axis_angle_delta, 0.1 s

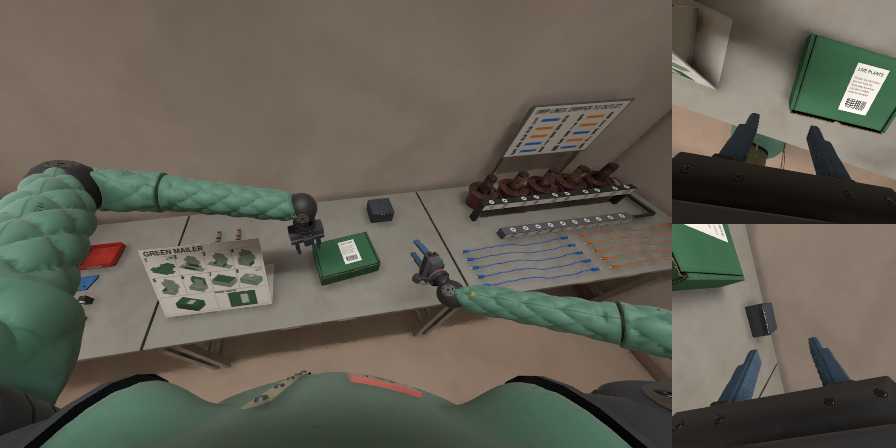R 624 -310 202, 94 29 -17, 16 5 99, 60. L 589 98 259, 0 0 -100, 30 -95 0, 60. Base. Head 0 50. Camera 140 -3 937, 64 0 -77, 0 -100 0

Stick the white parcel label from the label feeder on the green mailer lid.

done
